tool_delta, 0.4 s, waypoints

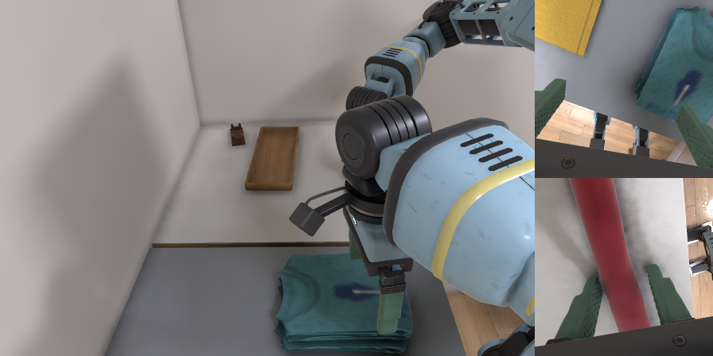R 188 638 906, 0 100 -1, 100 -1 -8, 46. L 96 427 387, 0 100 0, -11 0 99, 110. Base. Camera 656, -4 56 83, 100 8 0

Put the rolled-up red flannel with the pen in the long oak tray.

R500500504500500499495 L500500500 B500501500
